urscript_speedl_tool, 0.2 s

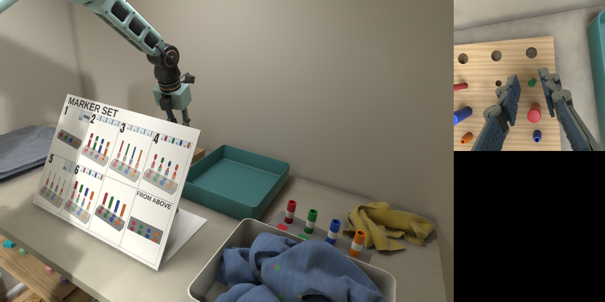R -129 388 916, 13 94 32, 92 0 -38, 30. Base. Camera 494, 3 44 90, 100 -6 0

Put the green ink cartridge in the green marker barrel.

speedl(in_tool([-0.017, 0.001, 0.042, -0.01, -0.02, 0.00]), a=5)
rq_move(199)
set_base([0.000, 0.000, 0.00])
